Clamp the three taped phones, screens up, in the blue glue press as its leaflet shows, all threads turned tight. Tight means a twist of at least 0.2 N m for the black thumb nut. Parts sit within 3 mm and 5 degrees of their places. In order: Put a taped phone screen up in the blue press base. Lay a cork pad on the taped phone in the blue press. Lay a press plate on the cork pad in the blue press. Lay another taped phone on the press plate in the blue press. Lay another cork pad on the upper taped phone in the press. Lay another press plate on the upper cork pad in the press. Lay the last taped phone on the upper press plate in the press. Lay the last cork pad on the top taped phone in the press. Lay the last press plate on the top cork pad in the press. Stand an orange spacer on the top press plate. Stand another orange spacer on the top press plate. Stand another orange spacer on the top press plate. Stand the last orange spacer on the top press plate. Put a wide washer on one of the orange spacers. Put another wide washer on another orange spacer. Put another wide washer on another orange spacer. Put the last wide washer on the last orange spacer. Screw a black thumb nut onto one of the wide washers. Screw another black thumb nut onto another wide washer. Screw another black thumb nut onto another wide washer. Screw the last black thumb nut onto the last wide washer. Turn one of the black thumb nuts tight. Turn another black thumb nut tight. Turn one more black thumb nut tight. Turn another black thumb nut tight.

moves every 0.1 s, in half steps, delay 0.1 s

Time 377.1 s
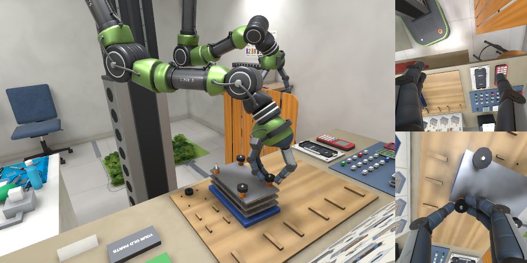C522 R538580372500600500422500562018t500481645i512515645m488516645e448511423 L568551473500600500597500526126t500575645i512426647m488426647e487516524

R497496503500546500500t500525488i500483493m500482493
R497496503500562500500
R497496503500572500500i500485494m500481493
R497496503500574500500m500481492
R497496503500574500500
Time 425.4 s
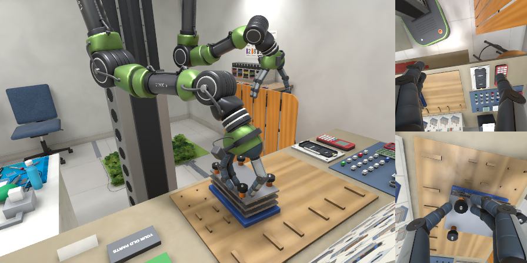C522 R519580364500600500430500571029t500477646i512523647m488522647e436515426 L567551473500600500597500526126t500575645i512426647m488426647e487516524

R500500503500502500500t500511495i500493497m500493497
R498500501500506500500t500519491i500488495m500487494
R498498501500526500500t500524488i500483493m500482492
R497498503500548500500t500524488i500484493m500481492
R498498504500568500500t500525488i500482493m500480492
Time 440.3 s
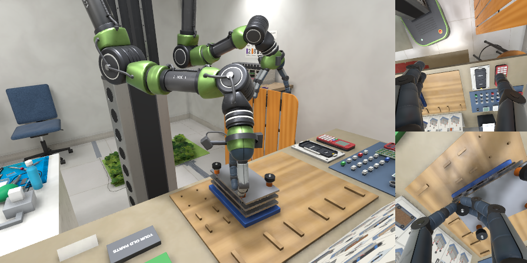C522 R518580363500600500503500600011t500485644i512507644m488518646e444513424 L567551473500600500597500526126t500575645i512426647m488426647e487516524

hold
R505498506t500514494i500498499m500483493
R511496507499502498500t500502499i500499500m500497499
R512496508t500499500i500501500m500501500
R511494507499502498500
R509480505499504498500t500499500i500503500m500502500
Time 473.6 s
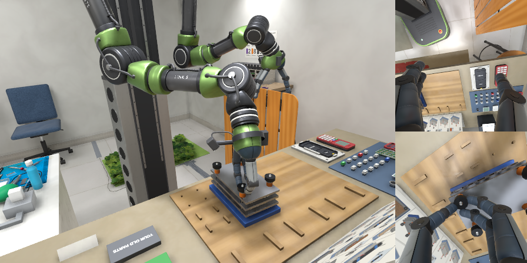C522 R522580364501600500497500600008t500485643i512518646m488503641e445512424 L568551473500600500597500526126t500575645i512426647m488426647e487516524

hold
R491496505500452500500t500520490m500496498
Rt500519490i500477490m500499499
hold
R488498502498506501500t500517492i500479491m500501501
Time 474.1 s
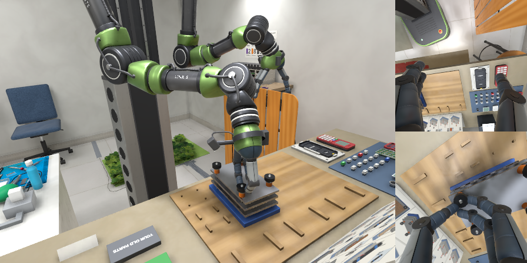C522 R522580364502600500491500600004t500487643i512518646m488499639e445512424 L567551473500600500597500526126t500575645i512426647m488426647e487516524

R480498501500524503500
R473498502498542504500
R473498502501556504500t500516493i500480492m500502501
R477498503500562503500t500515493
R483498504500564503500i500481492m500502501
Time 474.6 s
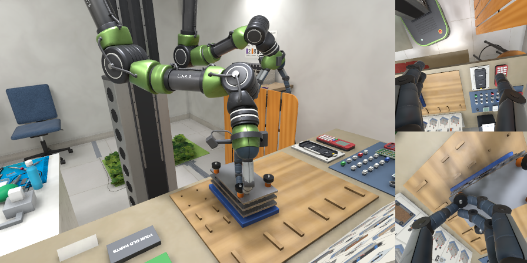C522 R521580364501600500509500600005t500487643i512518646m488500640e446512423 L568552473500600500597500526126t500575645i512426647m488426647e487516524

R485498504500558503500t500515493
R487498506500540503500i500482493m500502501
R487498506501522502500
Rt500513494i500483493
hold
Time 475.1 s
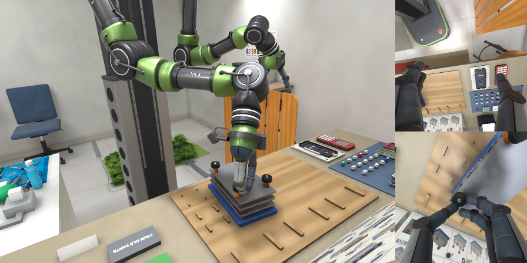C522 R520580363501600499542501591005t500487643i512516646m488502641e451509421 L568552473500600500597500526126t500575645i512426647m488426647e487516524

hold
R488500507501514502500
R488500507501526502500t500512494
R488498507503526503500
Rt500516493i500484495m500498500
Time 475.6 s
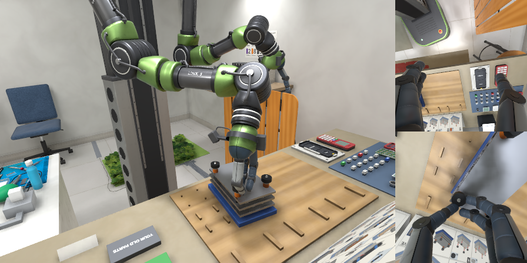C522 R520580363501600499550500587004t500487643i512515645m488503641e452509420 L568551473500600500597500526126t500575645i512426647m488426647e487516524

hold
hold
Rt500514494
Rt500511496i500487496m500501501
R488500510501508502500t500508497i500490497m500504502
R488500510501520502500t500506498i500492497m500505502
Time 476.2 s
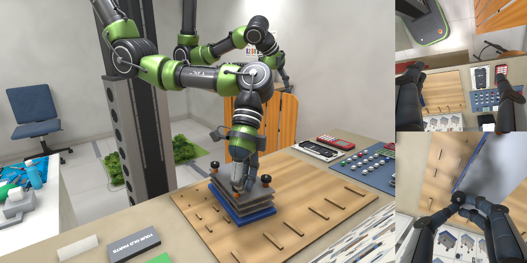C522 R520580363500600499554500584002t500489643i512515646m488501642e454508419 L568551473500600500597500526126t500575645i512426647m488426647e487516524

R488500510501526502500t500504499i500494498m500507503
Rt500502500i500496499m500506503
Rt500502500m500505502
R488502510t500501500i500498500
Rm500502501
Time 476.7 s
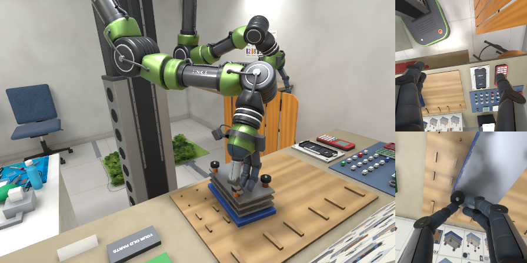C522 R520580363501600499563501577008t500487645i512513646m488509645e456507418 L568551473500600500597500526126t500575645i512426647m488426647e487516524

Rt500501500m500502501
R497498503500500500500i500499500
hold
Ri500498500
hold
R498498501500500500500
Rt500502499
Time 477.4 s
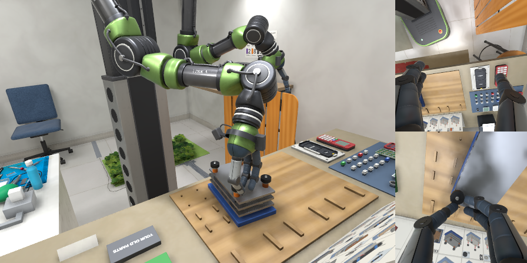C522 R520579363501600498563501577009t500486646i512513647m488511646e456507418 L567551473500600500597500526126t500575645i512426647m488426647e487516524

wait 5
R498498501
hold
Rt500501500i500500499m500501500
Rt500494501i500506500m500507501
Rt500487501i500513500m500514501
Rt500484500i500515500m500516500
